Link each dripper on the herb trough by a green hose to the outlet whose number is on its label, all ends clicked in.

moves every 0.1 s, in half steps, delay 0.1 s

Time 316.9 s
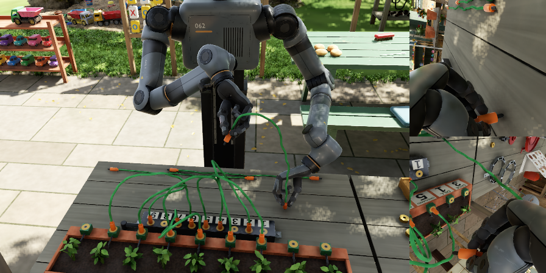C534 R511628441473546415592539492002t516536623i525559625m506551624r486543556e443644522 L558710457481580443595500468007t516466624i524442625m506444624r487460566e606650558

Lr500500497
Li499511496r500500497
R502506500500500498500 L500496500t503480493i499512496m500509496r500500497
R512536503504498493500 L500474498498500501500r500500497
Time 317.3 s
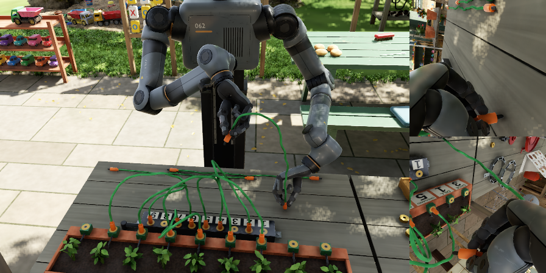C534 R511628441473546415592539492002t516536623i525559625m506551624r486543556e443644522 L558710457481580443595500468005t516465624i524443625m506444624r487460562e606650558

R521570505507496489500 L501450496t503479492
R529594509508494485500 L505430489495498503500t503478492i499513495m500510495r500499497
R531604510508492483500 L508416477495498505500t503477491e512492493
R533608510508492483500 L512402462495498505500e512490476
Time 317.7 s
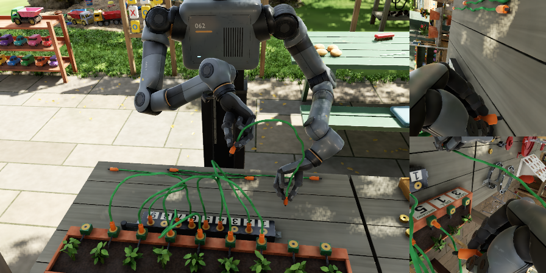C534 R515641442479551417594532496002t516536623i525559625m506551624r486543556e443648527 L558700456480578441595500468004t516465623i524444625m506444624r487460559e608649559

R531608508508492483500 L512394450495498505500t503477491m500511495r500499499e514486460
R533608506511492482500 L514392442i499513495e513484448
R533608508511492482500 L513396439497500505500t504476491r500499499e510482441
R533604508509492482500e499510522 L505420429495500505500
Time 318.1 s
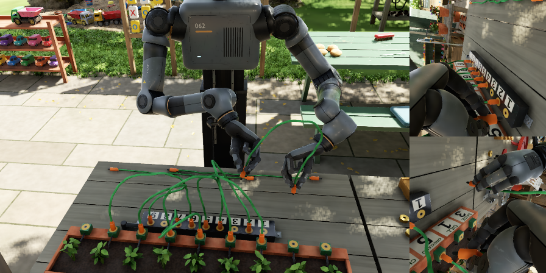C534 R523665444490559420598520503002t516536623i525559625m506551624r486543556e443654537 L561678446478576438595502469004t516464623i524444625m506444625r487458557e611646552

R532602506508492483500e492502506 L497450421495498505500t504475490i499514495m500512494
R528594497508494483500e497498495 L484484407495498505500t504474489i499514494r500499500
R522580485509492482500e503494486 L473516399495498505500t504473489i499515494
R518562469511492482500 L472536398495498503500m500513494
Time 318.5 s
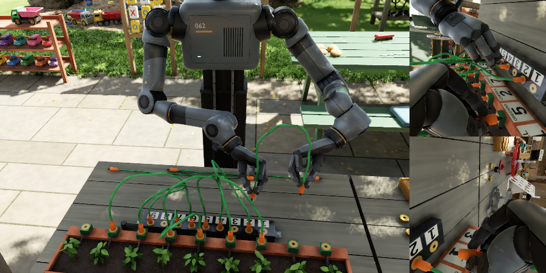C534 R530686445502564424599508509002t516536623i525559625m506551624r486543556e443655539 L560667429476573435595505470003t516464623i524444625m506444625r486457556e609643536

R513542456510492484500 L471546408495498503500
R510528453508492483500 L476546428495498503500
R505520454508494485500 L482542448495498503500
R505512464505496489500 L489532469
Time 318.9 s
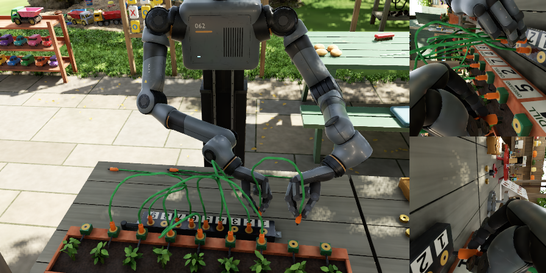C534 R534697437514569429599494514002t516536623i525559625m506551624r486543556e444651531 L555675410474570433595507471003t516464624i524444625m506444625r486457556e599642519

R503504478504496493500 L494522482498498501500
R500502492 L498510493
hold
L500500502498500500500
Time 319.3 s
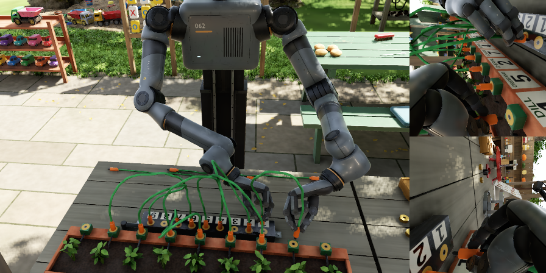C534 R534699432520570431598488516002t516536623i525559625m506551624r486543556e444645523 L553680404474568432596508472003t516464624i524444625m506444625r486457556e595641515

R500498500
hold
hold
hold
R503506497 L497502497505500497500
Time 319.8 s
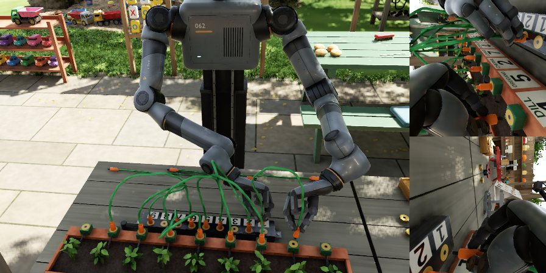C534 R534700432520570431598488516002t516536623i525559625m506551624r486543556e444645523 L553680404474568431596507472003t516464624i524444625m506444625r486457556e595641516

R505512495 L494506492510500494500
R506514493 L492508490510500492500
R503514495 L492508492510502492500
R502512499
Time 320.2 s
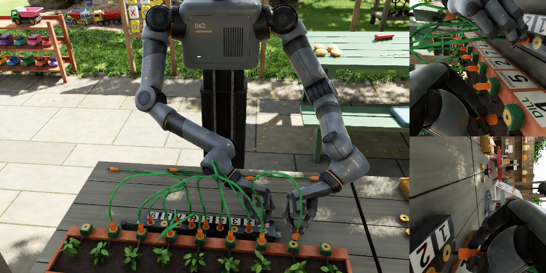C534 R535702431520570431598488516002t516536623i525559625m506551624r486543556e445644522 L552681403477572435596505472003t516464624i524444625m506444625r486457556e593639512

R502508500 L500500500502500499500
R501506502
R500508500 L500498500
R498510500
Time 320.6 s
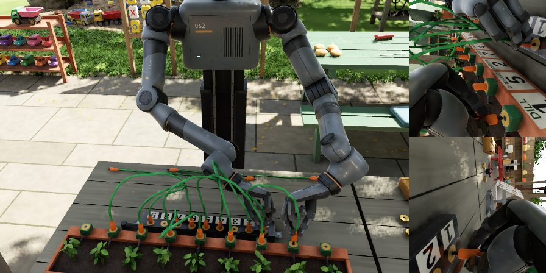C534 R536704431520570431598488516002t516536623i525559625m506551624r486543556e446644521 L552682403478575437596504471003t516464624i524444625m506444625r486457556e592638511

R498510500
hold
hold
hold
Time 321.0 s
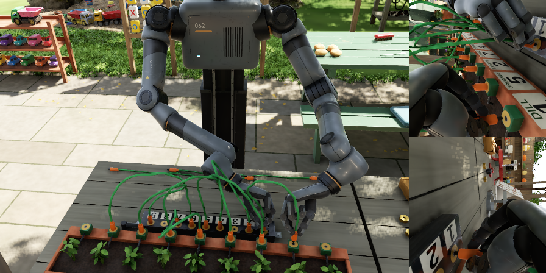C534 R535704431520570431598488516002t516536623i525559625m506551624r486543556e447644521 L552682403478575437596504471003t516464624i524444625m506444625r486457556e592638510

hold
hold
L500502498
hold
hold
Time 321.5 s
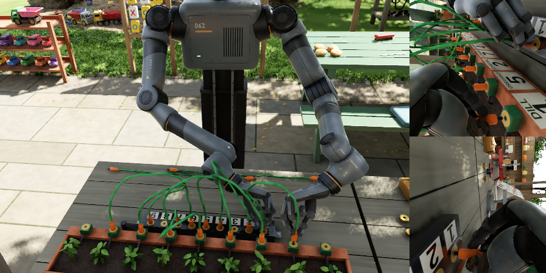C534 R535704431520570431598488516002t516536623i525559625m506551624r486543556e447644521 L552682403478575437596504471003t516464624i524444625m506444625r486457556e592638510

L500500498
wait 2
L500502498
hold
L499506498
L500508498
L500510498
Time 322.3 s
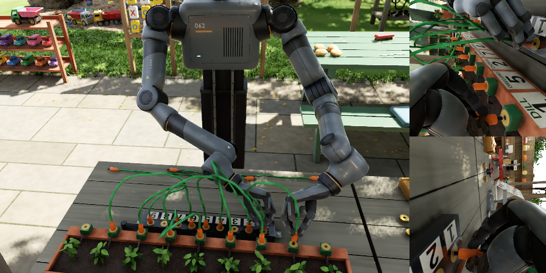C534 R535704431520570431598488516002t516536623i525559625m506551624r486543556e447644521 L552682403478575437596504471003t516464624i524444625m506444625r486457556e592638510

L500510498
L500510500
L500510500
hold
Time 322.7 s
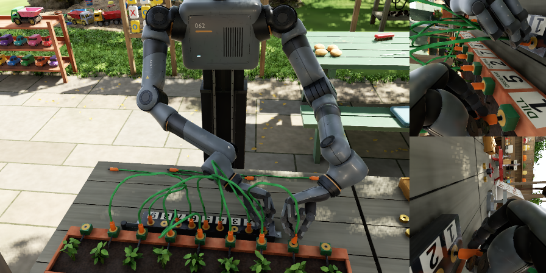C534 R535704431520570431598488516002t516536623i525559625m506551624r486543556e447644521 L552684403478575437596504471003t516464624i524444625m506444625r486457556e591638510

R500508500
hold
hold
R499514496507500506500t506535482i498479491m500484491r500500501 L501516496502500500500t506463480i498521490m500519489
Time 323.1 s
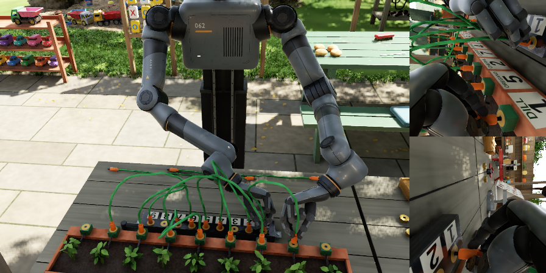C534 R535704431520569431598488516002t516536623i525559625m506551624r486543556e447644521 L552684403478574437596504471003t516464624i524444625m506444625r486457556e591638510

R498520491514500510500t507541477i498476489m500481488 L501524494504500501500t507457475i498524488m500522487
R497528489t507541476 L504530493t508457475
R492534490i498475488 L506538491i498524488
R486540490t508541476m500481488 L507542489m500523486
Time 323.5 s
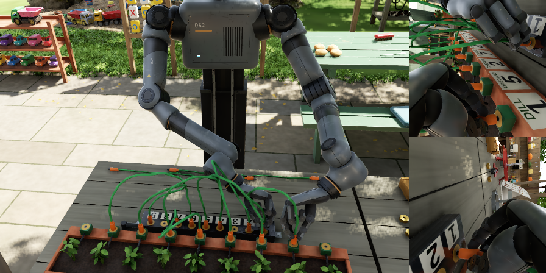C534 R536706430518573434598491516001t515537623i525559625m506551623r486543557e449642518 L552685402477575437596505471002t515463623i524445625m506444625r486457556e590637509

R484546488505500503500 L509548488
R483544484 L510552486
L508548483
R488532489 L508532485
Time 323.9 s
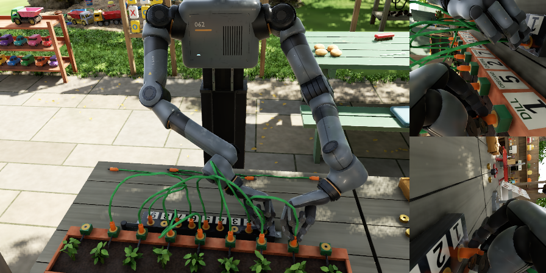C534 R535707430519573434598490517001t515538622i525560625m506551623r486543557e450640516 L552687402476574437596506471002t515463623i524445625m506444625r486457556e588637507

R496518493 L504518491
R501506496 L503506495
R504498499 L500498498
hold
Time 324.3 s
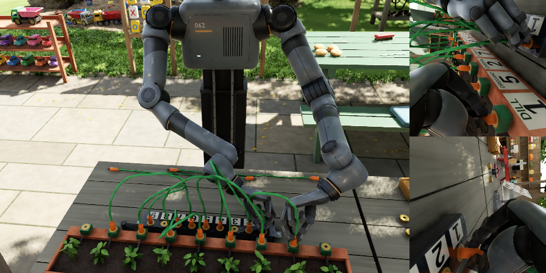C534 R535707430517575436598491516001t515538622i525560625m506551623r486543557e449641517 L552686402477575438596506471002t515463623i524445625m506444625r486457556e590638509

R502502499 L499502496
hold
L501502496
R502502499
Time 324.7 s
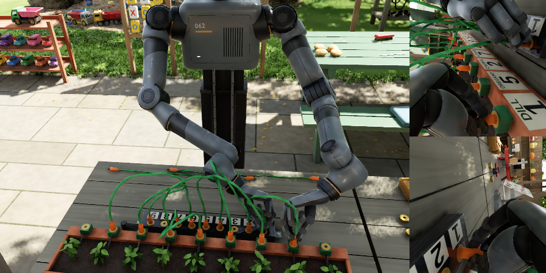C534 R535707430517575436598491516001t515538622i525560625m506550623r486543557e449641518 L552686403477575438596505471002t515463623i524445625m506444625r486457556e590638509

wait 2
Rt508540478 Lt508458476
Rt505529486i498482493m500489493r500499502 Lt506469485i499516493m500515491r500501502
Rt502507497i500496498m500505499r500498506 Lt503492496i500500498m500500497r500503506
Rt501490501i501507500m500516501r500499506 Lt502509500i501488500m500490499r500501507
Rt501487501i501508499m500518501r500499506 Lt501512501i501487500m500488500r500502507
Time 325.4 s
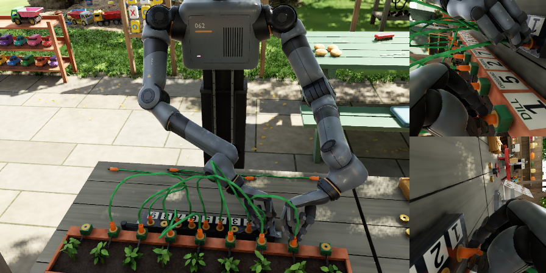C534 R535707430517575436598492516003t516537622i525561625m506553623r487541561e449641518 L552686402477575438596505471005t516463623i524442625m506442624r487459560e590638509

R502502500t501486501i501508499m500517501r500499507 L498502500t501514501i501488500m500489500r500501505
Rt500493501i500504500m500506501r500499507 Lt500507501i500495500m500495500
Rt500496500i500501500m500500501 Lt500502500i500499500m500499500
Rt500497500m500498500 Lt500499500i500502500m500501500
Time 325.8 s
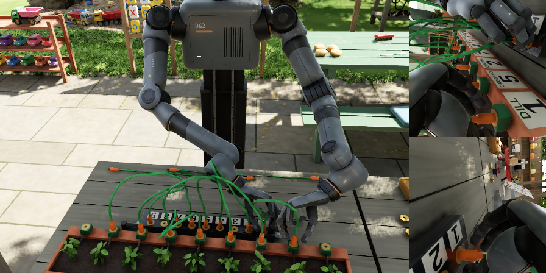C534 R536707430517575436598492516027t517526623i526569624m506571625r487540568e449641518 L552687402477575438596505472029t517476624i526430625m506430624r487460566e590638509

Ri500499500r500501501
Rt500496501m500499500 L500500500i500501500m500501500
Rr500501500 L502496507
R496502501t500495501 L504492517
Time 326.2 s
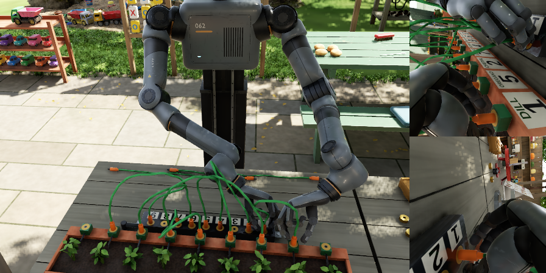C534 R536707430517575436598492516025t517526623i525568624m506568625r487540569e449641518 L552686402477575438596505472027t517475624i525432625m506431624r487460566e590638509

R496498509r500500499 L510486533
R494494517 L515478547
R491488527r500500499 L521470567
R490482539r500500499 L525464582
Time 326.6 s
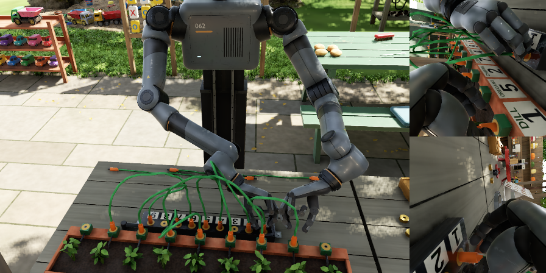C534 R535706432517575436598492516027t517524624i525568624m506568625r487540568e448643519 L554683410478575438596505472027t517475624i525432625m506432624r487460567e595641516

R491474553t500501500 L530460596
R491466560t500503499 L531456600500500500500
R491462562 L530458596
R492464558t500502500 L526464585
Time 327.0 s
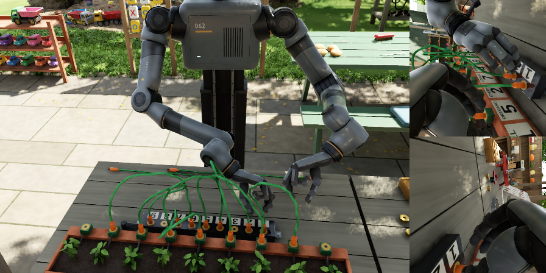C534 R533700444517575436598492516027t517524624i525568624m506568625r487540567e440648528 L560674431478575438596505472027t517475624i525432625m506432624r487460567e607645535

R493474544 L520474563
R495482528 L511484538
R497492512 L506494516
R500500502500500500500
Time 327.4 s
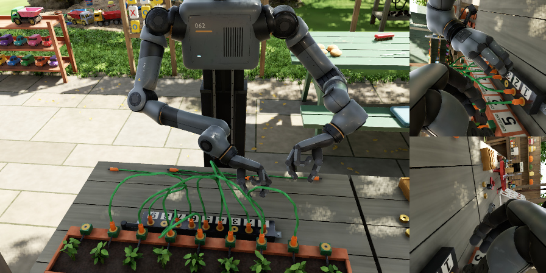C534 R532694452517575436598491516026t517525624i525568624m506568625r487540567e435651535 L564669443478575438596505472027t517475624i525432625m506432624r487460567e613644548

hold
hold
hold
hold
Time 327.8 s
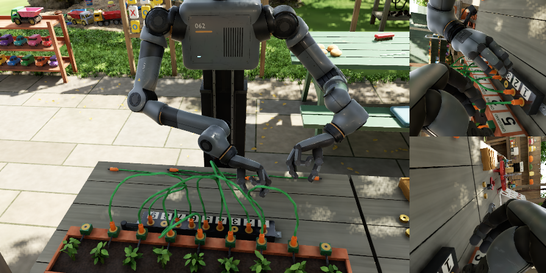C534 R532695452517575436598491516026t517525624i525568624m506568625r487540567e435651536 L564669443478575438596505472027t517475624i525432625m506432624r487460567e613644548

L500498502
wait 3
Rt500499500i500502501m500499499
Rt499491501i501511502m500492494
Rt499478501i502524502m500481478
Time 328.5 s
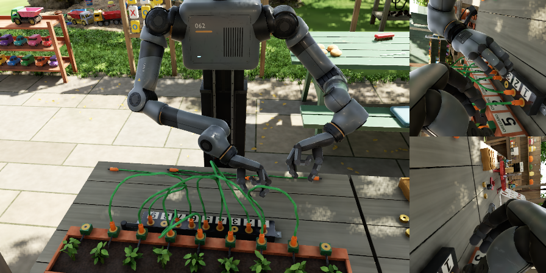C534 R532695452517575436598491516026t517525624i525569625m506568625r487540567e435651536 L564669443478575438596505471027t517475624i525432625m506432624r487460567e613644549

Rt500468499i503530499m500480464
Rt501471497i503525497m500488462
Rm500495474
Rm500497490
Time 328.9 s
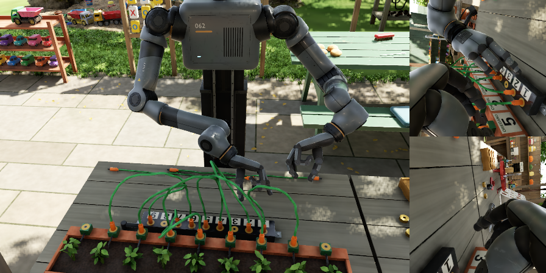C534 R532694452517575436598491516061t517495624i528600625m506546588r487540567e435651536 L564669443478575438596505472027t517475624i525432625m506432624r487460567e613644549

Rt500497499m500498495
hold
hold
hold
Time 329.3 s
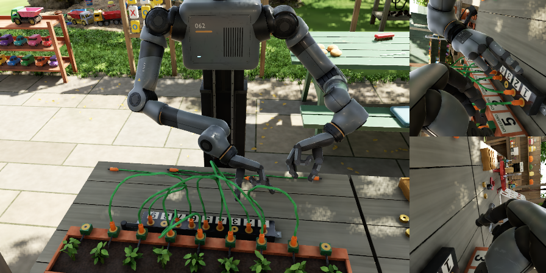C534 R532695452517575436598491516070t517487622i529605624m506544576r487540567e435651536 L564669443478575438596505471027t517475624i525432625m506432624r487460567e613644549

R460500521505514495500t500505501i500496501 L498502508499502498500t500501500i500498500m500499500
R420502542509530490500t500513502i499490501 L496506516499504496500t500502500m500498500
R394504554511540488500t500516499i499485500e468536630 L494506523499504496500
R389502559512542486500t500515494i499488497e479526637 L494504525499504494500
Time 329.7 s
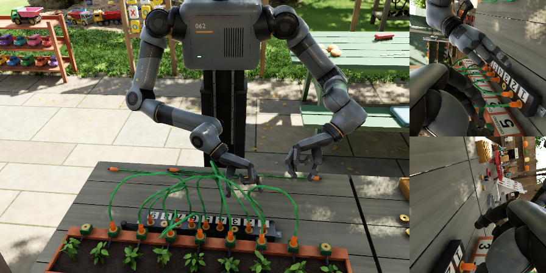C534 R521695458512577437599486502058t517496623i528597625m506544575r487540567e431654545 L564670445478576438595503470029t517476624i526430625m506430624r487460567e613644550

R384504560514544487500t500513488i499489490 L496506524498504493500
R385506558514544487500t500512486i499488485 L499510520499504494500
R385506556515544487500t500511490i499489488 L497510520499506496500
R385506556515546489500t500510495i499490493 L497510522499506496500
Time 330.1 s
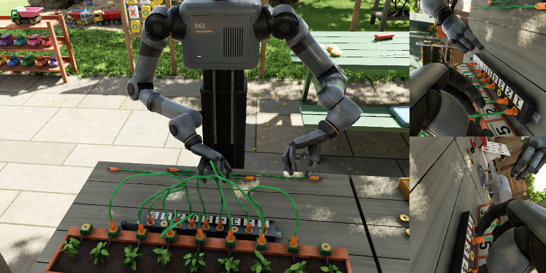C534 R497695470501583444592478469030t517514610i527579612m506544575r487540567e426657573 L563671450479576438594499467030t517477624i526430625m506430624r487460567e614643553

R383504558513546489500t500508499i499490499e516480619 L496508524499504494500
R382504560514544487500t500504500i500495500e518472612 L496508524499504494500
R382504560514544487500t500502500i500495500 L497508522498506493500
R383504558514544487500 L497508520498506493500
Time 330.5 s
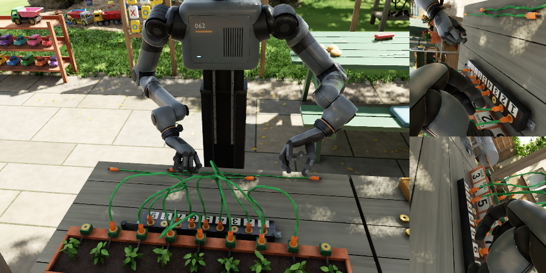C534 R472696482493589454575474439017t517523608i526569609m506544575r487540567e427653598 L562673455480576438593495463030t517477624i526430625m506430624r487460567e615643557

R385504556515544487500t500501500 L497508522499504494500
R383504556515546487500t500502500 L497508522499504496500
R383504558514546487500 L497508522499504496500
R383504558513544489500t500503499i500495499m500500499r500500499 L497508522499506494500
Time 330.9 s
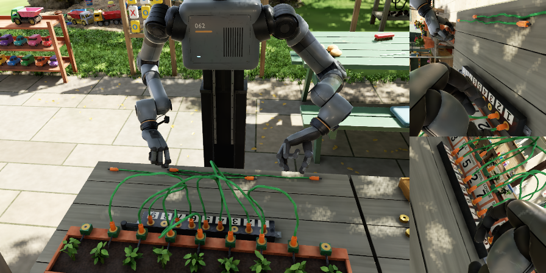C534 R447697495489594467549476416014t518525608i526567609m506544575r487540567e430645615 L561675459481576438591490460030t517477624i526430625m506430624r487460567e616642560

R383502558515544489500t500501500i500499500e522472543 L497508522499506494500
R383502558515544487500t500503499i500497499e522478534 L497510522499504494500
R383504558514544487500t499500500i500502500e516480527 L497510522499504496500
R383504556514544487500m500500501 L497508522499506496500
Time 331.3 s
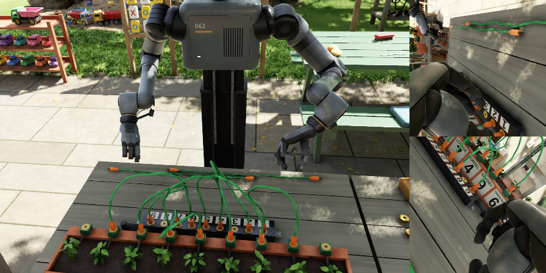C534 R422698507490598480517482403010t518527607i526564608m506544574r487540566e434638625 L561677464482577438589486457030t517477624i526430625m506430624r487460567e617641563

R387506557514546487500r500500501 L497508522498506493500
R398510555515544487500 L497508522498504493500
R422516551513540489500 L497508520499504496500
R446520544511536490500 L498506518499504496500
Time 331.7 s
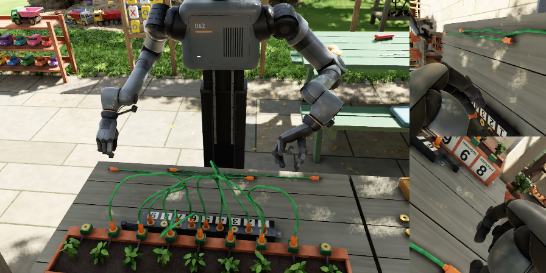C534 R400700519496600493484493402011t517527607i526566609m506544575r487540567e435635628 L560679469483576438587482454030t517477624i526430625m506430624r487460567e618640567

R473520535510526494500t501500500 L499504512
R492518523507516496500 L498504508500502498500
R500510510502508499500
hold
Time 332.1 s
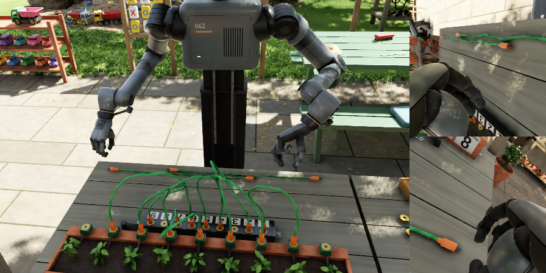C534 R395704526500600499467499405011t518527607i526566609m506544575r487540567e439637628 L560680471483577438585480452030t517477624i526430625m506430624r487460567e619639569

hold
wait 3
R499500498
hold
hold
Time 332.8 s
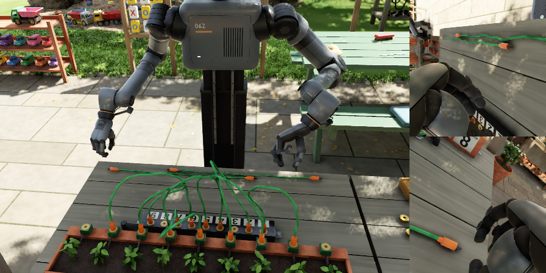C534 R395704526500600499467499406011t518527607i526566609m506544575r487540567e440637627 L560680471483577438585480452030t517477624i526430625m506430624r487460567e619639569

hold
R510522486
R517544471
R521556466
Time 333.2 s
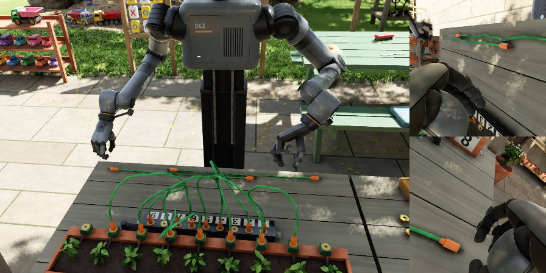C534 R396707524500600499467499406011t518527607i526566609m506544575r487540567e440639626 L560680471483577438585480452030t517477624i526430625m506430624r487460567e619639569

R517556471
R513550482
R506540491500500500500
R503528497
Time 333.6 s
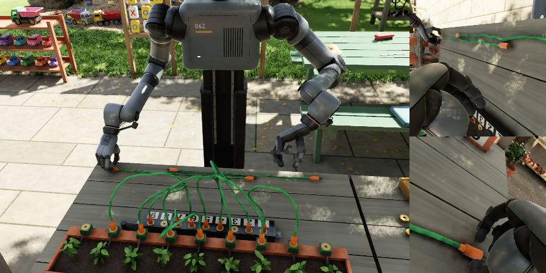C534 R399718519500600499467499405011t518527607i526566609m506544575r487540567e443645620 L560680471483577438585480452030t517477624i526430625m506430624r487460567e619639569

R500518498
hold
L500500500
Rt500502501i500498501
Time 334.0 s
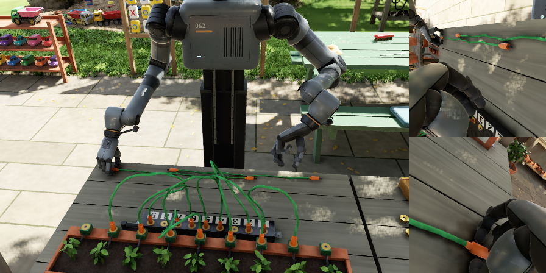C534 R399721518500600499467499406011t518527607i526566608m506544575r487540567e443647618 L560680471483577438585480452030t517477624i526430625m506430624r487460567e619639569

Rt500504501i500496501
hold
R500506502i500495500
Rt500502500i500495500
Ri500495500
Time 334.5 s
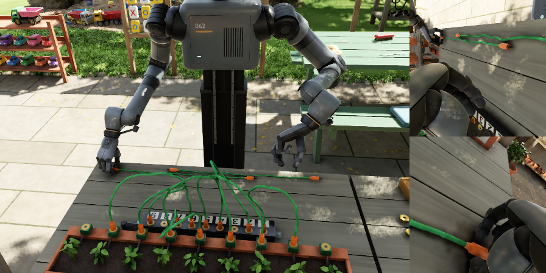C534 R399721518500600499467499406006t518530607i525562609m506544575r487540567e443647618 L560680471483577438585480452030t517477624i526430625m506430624r487460567e619639569

Rt500502500i500495500
Rt500498500i500499500
Rt500504499i499496498m500500498r500500498
Rt501510496i499491495m500500497r500500497
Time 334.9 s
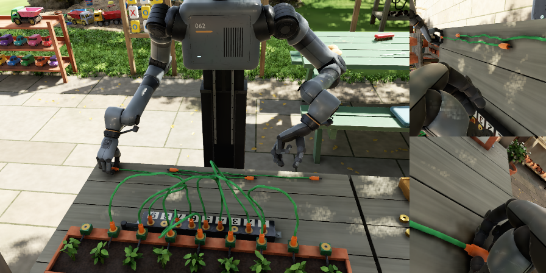C534 R399721518500600499467499406003t518531607i525557609m506544575r487540567e443647618 L560680471483577438585480452030t517477624i526430625m506430624r487460567e619639569

Rt502514495i499488493
Rm500500497r500500497
Rt503514495i499487493m500500497r500500497
Rm500500497r500500497
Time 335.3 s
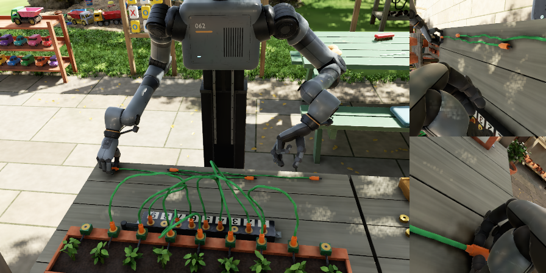C534 R399721518500600499467499406000t517533606i525556608m506544572r487540564e443647618 L560680471483577438585480452030t517477624i526430625m506430624r487460567e619639569

Rm500500497r500500497
Rm500500497r500500497
hold
R500502502m500500497r500501497
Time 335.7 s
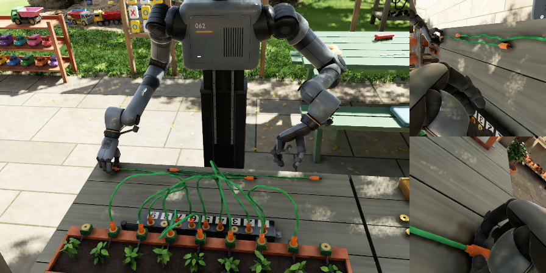C534 R399721518500600499467499406000t517533606i525556608m506544568r487540560e443647618 L560680471483577438585480452030t517477624i526430625m506430624r487460567e619639569

R500486500
R503466497
R510448484498498500500t504513494m500501498r500501499
R520438470497498497500
